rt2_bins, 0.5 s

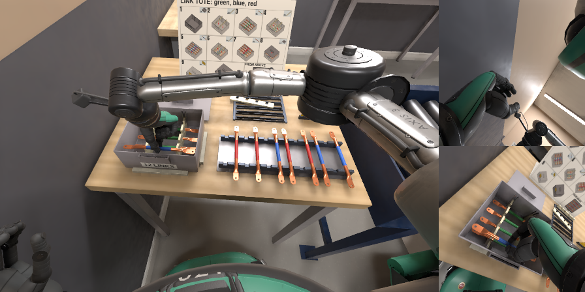R 437 94 69, -25 8 -97, 93 -27 -26, 0, tips 15 37 124, 16 57 125, 6 44 65, -9 40 58, -20 38 54. L 205 245 193, 65 -45 61, -16 -87 -46, 21, tips 15 -29 124, 21 -64 126, 4 -65 125, -12 -65 122, -28 -67 110. Base. Head -10 49. Camera 114 -13 482, 58 -11 -81, -17 -99 1

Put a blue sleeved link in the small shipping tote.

0 128 128 113 128 128 128 255 128 128 128 128 128 128 128 128 128 128 128 128 128 128 128 128 128 128 128 128 128 200 128 128 128 128 128 128 128 128 128 128 128 128 128 128 128 128 128 128 128 128
